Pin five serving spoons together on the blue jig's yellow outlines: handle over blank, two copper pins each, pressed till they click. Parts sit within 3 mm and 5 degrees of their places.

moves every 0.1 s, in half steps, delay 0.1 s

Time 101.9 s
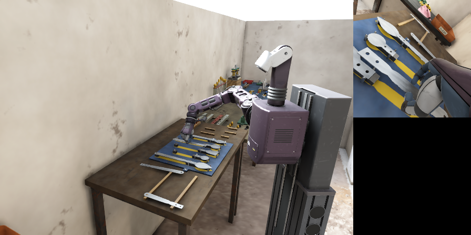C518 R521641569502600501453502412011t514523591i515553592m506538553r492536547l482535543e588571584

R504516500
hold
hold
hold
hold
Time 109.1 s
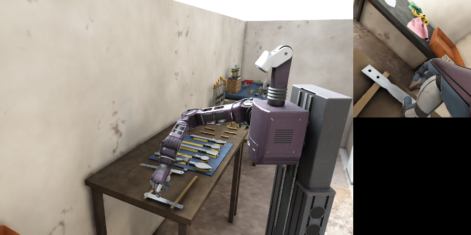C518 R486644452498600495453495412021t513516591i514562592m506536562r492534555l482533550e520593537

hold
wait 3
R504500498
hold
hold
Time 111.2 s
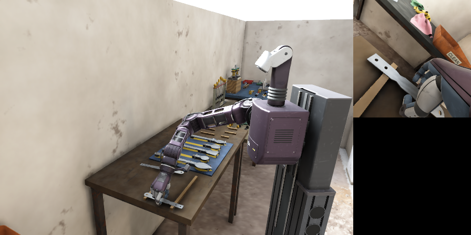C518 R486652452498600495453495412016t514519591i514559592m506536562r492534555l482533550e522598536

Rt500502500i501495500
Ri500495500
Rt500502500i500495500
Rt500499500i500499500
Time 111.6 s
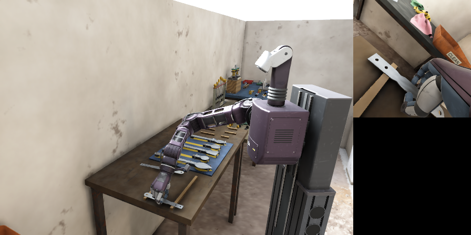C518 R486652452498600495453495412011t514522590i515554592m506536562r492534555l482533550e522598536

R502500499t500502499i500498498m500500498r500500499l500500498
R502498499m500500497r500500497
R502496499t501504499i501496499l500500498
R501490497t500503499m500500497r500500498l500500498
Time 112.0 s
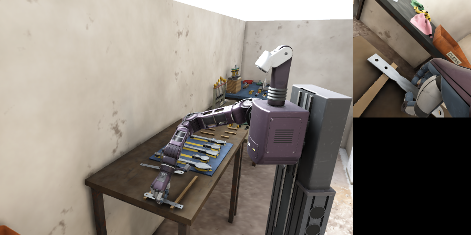C518 R486652452498600495453495412010t514523590i515553591m506536560r492534553l482533548e522598536

R501484497r500500498l500500498
R501476497m500500498r499500498l500500498
R502474499i500496498m500501498
R502478499
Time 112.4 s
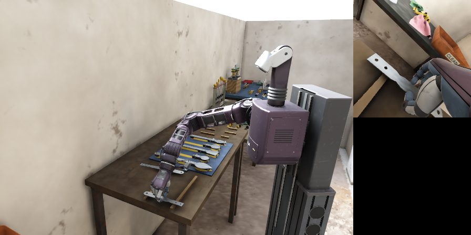C518 R486649452498600495453495412009t514524590i515553592m506537557r492534551l482533546e521597537

Rr500501499l500501499
hold
hold
R503484501
R506470508
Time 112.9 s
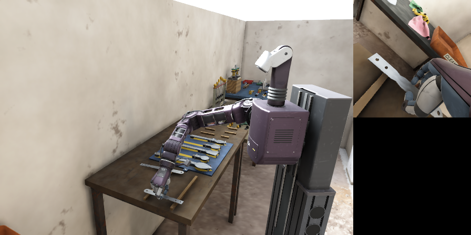C518 R486647452498600495453495412009t514524591i515553592m506537556r491535550l482534545e521595537

R512458534e509468537
R521458560
R529468588502500499500
R536480606
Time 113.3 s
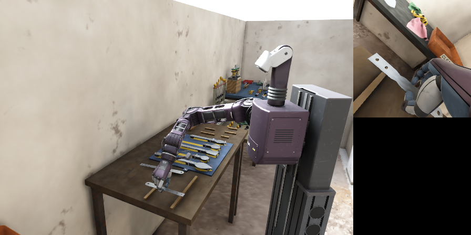C518 R488640458497600495453494412009t514524591i515553592m506537556r491535550l482534545e523590543

R540492614504500498500
R540498615
R540500615
R538500614502498499500
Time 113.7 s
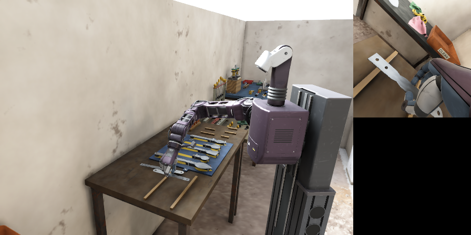C518 R495638480498600497452496412009t514524591i515553592m506537556r491535550l482534545e536586561

R538500614
R538500614504500498500
R538500614504500498500
R538498614
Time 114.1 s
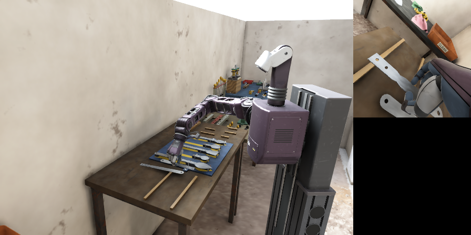C518 R502638503498600498453497412009t514524591i515553592m506537556r491535550l482534545e554582575

R538498614
R538500616
R538500614504498500500
R534502611
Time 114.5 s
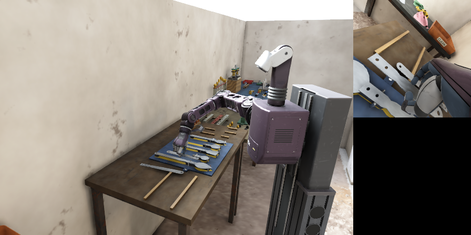C518 R509638526498600498453498412009t514524591i515553592m506537556r491535550l482534545e573576582

R531512600
R527526584502500499500
R517536551
R508536523
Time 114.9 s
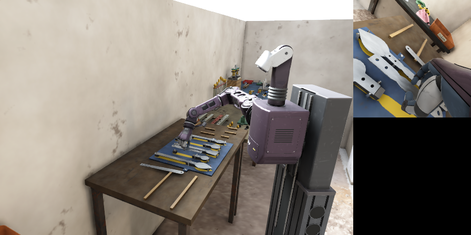C518 R515640547498600500453499412009t514524591i515553592m506537556r491535550l482534545e584572583

R502524504
hold
hold
hold
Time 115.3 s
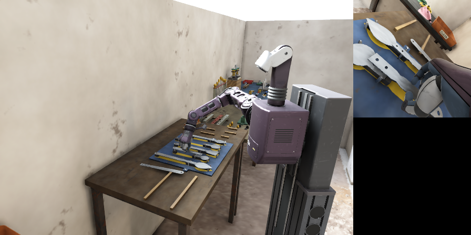C518 R516645550498600500453499412009t514524591i515553592m506537556r491535550l482534545e584573583

hold
hold
R498498496
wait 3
R499502498
R499506498502498499500
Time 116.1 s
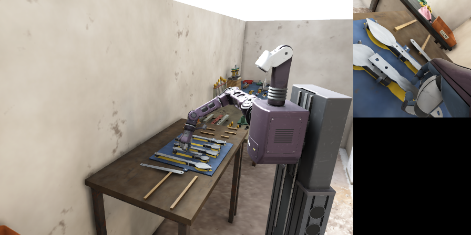C518 R516645550498600500453499411009t514524591i515553592m506537556r491535550l482534545e584573583

R499508498
R499508498
R499506498
R501506497
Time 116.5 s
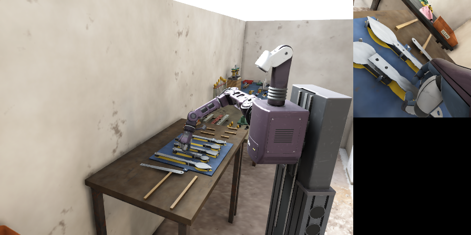C518 R516647550498600501454500411009t514524591i515553592m506537556r491535550l482534545e583573583

R501506497
R501508497t499502499i501495497
R499504498
hold
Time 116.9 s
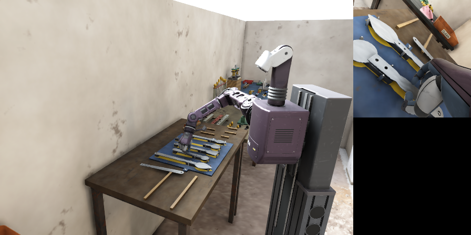C518 R516648550498600501454500411009t514524591i515553592m506537556r491535550l482534545e582574583

hold
hold
Rt499501499i500498499
R499500498t500500499i500500501
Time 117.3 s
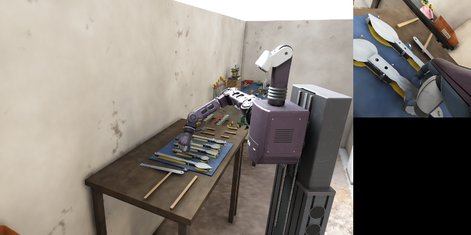C518 R516648550498600501454500411009t514523591i515553592m506537556r491535550l482534545e582574583

Rt500498500i500502500
Rt500495501i500504500
R501500497t499491501i499509499m500500502r500500501l500500501
Rt499495500m500499504r500499503l501499502
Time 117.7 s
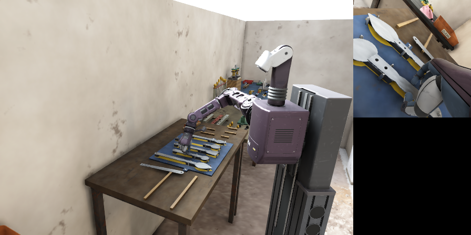C518 R516649550498600501454500411013t514521591i515555592m506537556r491535550l482534545e582574583

Rm500499504r500498503l501499503
Rm500500504r500499503l500499503
R499492498l500499502
R499482498r500500502
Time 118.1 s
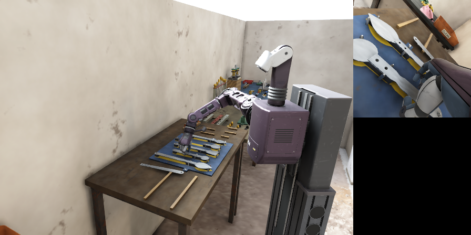C518 R516649550498600501454500411021t513516591i514562591m506537560r492533553l482533548e582574583

R499466498l500500501
R501448497m500500501
R501436497
R501430497
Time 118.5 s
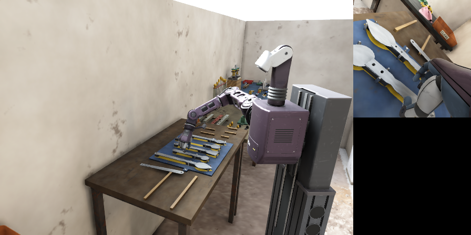C518 R516643550498600501454500411021t513516591i514562591m506537562r492533555l482533550e584572583

R499436498
R499448498r500500501
R499466498e507502501
R499484498e503504501
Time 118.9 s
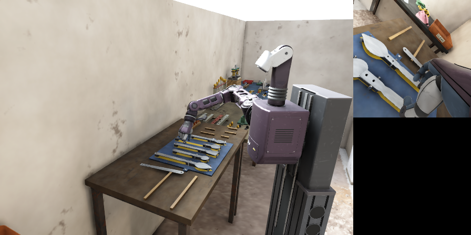C518 R516630550498600501454500411021t513516591i514562591m506537562r492533555l482533550e588570584

Re500504500
hold
hold
hold
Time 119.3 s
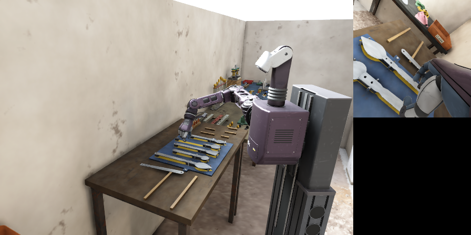C518 R516628550498600501454500411021t513516591i514562591m506537562r492533556l482533550e588570584

B500507501
B501520502
B502535504
B502548505
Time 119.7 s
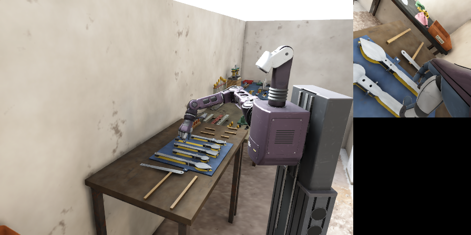C518 R516629546498600501455500411021t513516591i514562591m506537562r492533556l482533550e588570581

B502557507
B502563507
B503565508
B503562507
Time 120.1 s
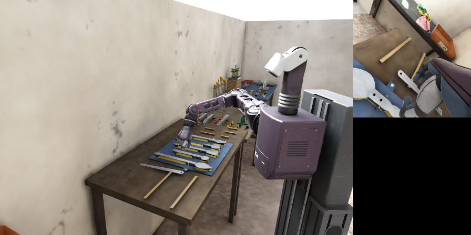C518 R514628519498600501456500410021t513516591i514562591m506537562r492533556l482533550e585570558

B502555507
R501500502 B502546505
B501533504
B501518502
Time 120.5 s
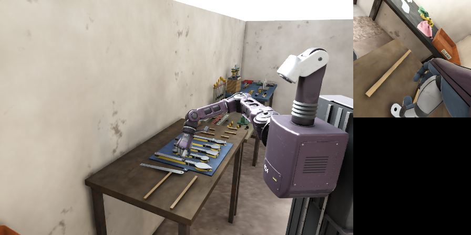C518 R512628496498600501458501409021t513516591i514562591m506537562r492533556l482533550e583570535

hold
hold
hold
hold
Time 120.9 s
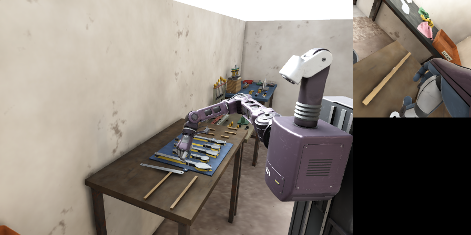C518 R512629494498600501458500409021t513516591i514562591m506537562r492533556l482533550e583570530

hold
hold
hold
hold
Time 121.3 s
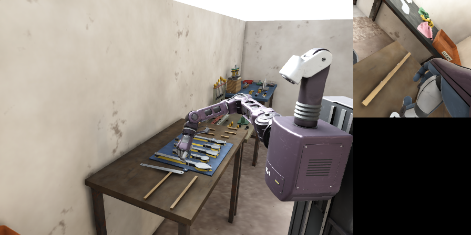C518 R512628493498600501458500409021t513516591i514562591m506537562r492533556l482533550e583570530

R486504508t500501499
R471510519497500499500
R448518537495502498500t500501500
R431524553494502496500
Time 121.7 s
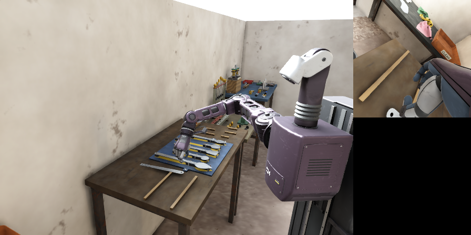C518 R508630496499600500458499409020t513517590i514562591m506537562r492533556l482533550e580571530

R414530565491504495500
R409536567491504495500
R417544561492502497500
R432550550495502498500
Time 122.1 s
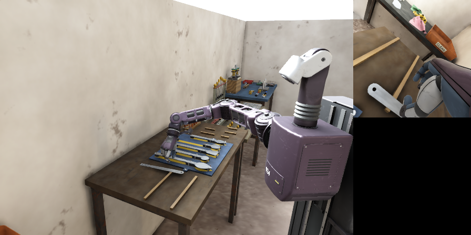C518 R492636508502600494456495410020t514517591i514562591m506537562r492533556l482533550e565577527

R457548531
R477542516
R493526505
hold
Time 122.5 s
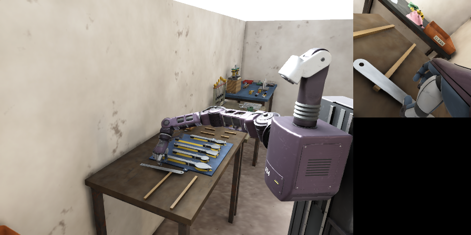C518 R484645514503600491455494411020t514517591i514562591m506537562r492533556l482533550e552584521

hold
R502498499
hold
R500504500
R500516500
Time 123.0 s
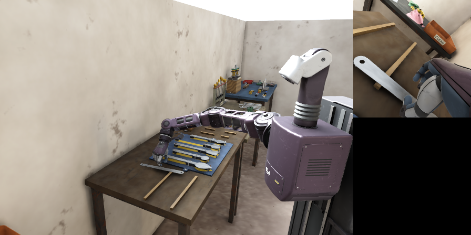C518 R484646514503600492455494411020t514517591i514562591m506537562r492533556l482533550e551585521

R502526499
R502530499
R501526497
R501520497
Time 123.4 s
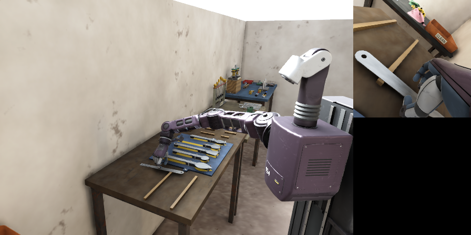C518 R484650515503600492455494411020t514517591i514562591m506537562r492533556l482533550e550587520

R501512497
hold
hold
hold
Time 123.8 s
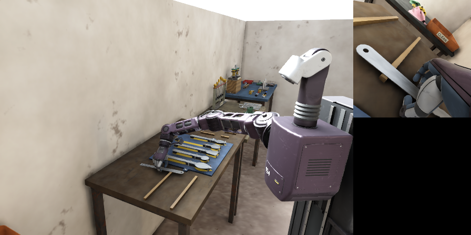C518 R484653514503600492455494411020t514517591i514562591m506537562r492533556l482533550e549589519

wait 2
Rt501505500i501495501
hold
Ri500495500
Ri500495500
Rt500501500i500495500
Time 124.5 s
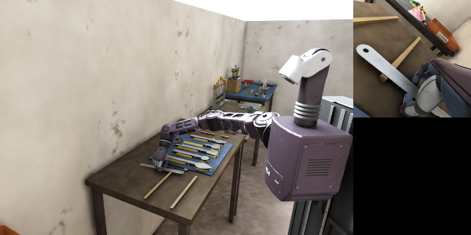C518 R484653514503600492455494411014t514521591i514557592m506537562r492533556l482533550e549588519

Rt500502500i501495500
Rt500500499i501498499
Rt500502498i501498498m500500497r500500498l501500498
R502498499i500498498
R502494499t500504499i500496499r500500497
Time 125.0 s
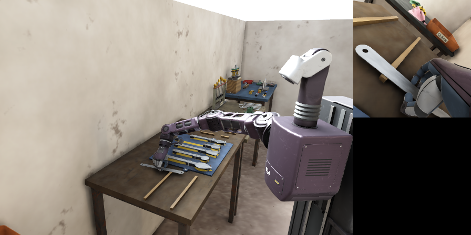C518 R484653514503600492455494411011t514522590i515554592m506537562r492533555l482533549e549588519

R501488497m500500497l500500498
R501482497t500502500r500500498
R501476497m500500497r500500498l500501498
R502474499
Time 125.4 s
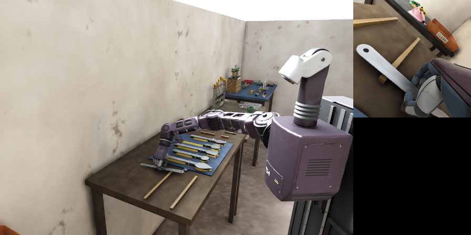C518 R484652514503600492455494411010t514523591i515553592m506537558r492533552l482533547e549588519

R501476497
hold
Rr500501499
hold
